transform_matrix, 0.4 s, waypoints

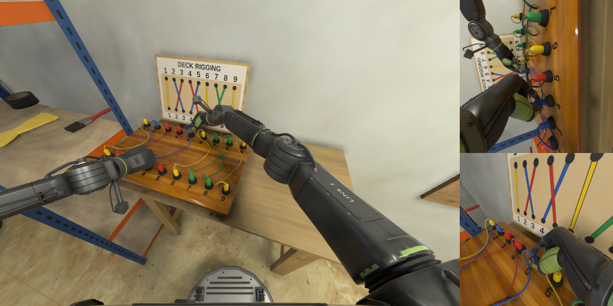R 675 179 90, -8 69 -72, 99 11 -1, 2, tips 16 36 123, 17 60 125, 7 45 63, -10 43 56, -22 42 51. L 472 311 89, 60 43 -68, -57 82 2, 1, tips 13 -36 124, 16 -60 126, 7 -45 62, -10 -43 56, -22 -42 51. Base. Head 0 46. Camera 102 1 522, 70 0 -72, 0 -100 0
right matrix: -0.073 0.994 -0.083 0.675 0.712 0.110 0.694 0.179 0.699 -0.009 -0.715 0.090; gripper: 0.002; thumb: 0.016 0.036 0.123; index: 0.017 0.060 0.125; middle: 0.007 0.045 0.063; ring: -0.010 0.043 0.056; little: -0.022 0.042 0.051
left matrix: -0.563 -0.572 0.596 0.472 -0.374 0.820 0.434 0.311 -0.737 0.021 -0.676 0.089; gripper: 0.001; thumb: 0.013 -0.036 0.124; index: 0.016 -0.060 0.126; middle: 0.007 -0.045 0.062; ring: -0.010 -0.043 0.056; little: -0.022 -0.042 0.051
base: 0.000 0.000 0.000
head: 0.000 0.800

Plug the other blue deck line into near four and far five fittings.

right matrix: -0.034 0.998 -0.051 0.673 0.720 0.060 0.691 0.179 0.693 -0.014 -0.721 0.084; gripper: 0.000; thumb: 0.017 0.062 0.112; index: 0.021 0.033 0.112; ring: -0.011 0.043 0.056
left matrix: -0.567 -0.574 0.591 0.472 -0.377 0.818 0.433 0.315 -0.732 0.023 -0.681 0.083; gripper: 0.000; thumb: 0.019 -0.063 0.111; index: 0.021 -0.029 0.111; ring: -0.011 -0.043 0.056
base: 0.000 0.001 0.001
